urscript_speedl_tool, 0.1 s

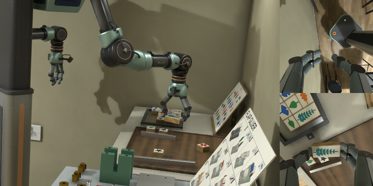R 190 483 1807, 0 100 0, 86 0 -51, 68, tips 0 -43 146, 12 41 147, -12 41 147. L -377 441 2119, -1 100 0, -25 0 -97, 25, tips 0 22 145, 12 -21 146, -12 -21 146. Base. Camera 560, 2 21 98, 100 -9 0

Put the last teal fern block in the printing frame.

speedl(in_tool([0.102, -0.108, -0.004, 0.00, -0.01, -1.47]), a=5) # right
rq_move(148) # right
set_thumb([0.000, 0.018, -0.007]) # right
set_index([0.000, 0.000, 0.000]) # right
set_middle([0.000, -0.017, -0.008]) # right
speedl(in_tool([0.000, 0.000, 0.000, 0.00, 0.00, 0.00]), a=5) # left
rq_move(203) # left
set_thumb([0.000, 0.000, 0.000]) # left
set_index([0.000, 0.000, 0.000]) # left
set_middle([0.000, 0.000, 0.000]) # left
set_base([0.000, 0.000, 0.00])
